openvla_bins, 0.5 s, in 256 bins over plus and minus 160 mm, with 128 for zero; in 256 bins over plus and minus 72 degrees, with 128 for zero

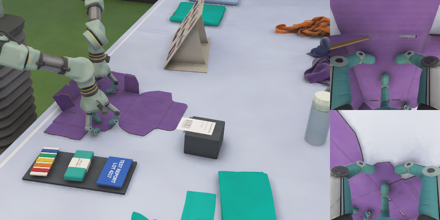R -216 57 1557, 21 78 59, -98 20 8, 45, tips 0 -31 132, 26 15 132, -27 15 133. L -255 -60 1758, 0 86 50, 98 -11 19, 46, tips 0 31 132, 27 -16 132, -27 -15 133. Base. Camera 1656, 3 -86 -51

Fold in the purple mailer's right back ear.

127 116 126 150 129 112 62 128 128 128 127 128 129 128 128 128 128 128 128 128 128 128 113 128 128 128 128 128 128 128 128 128 128 128 128
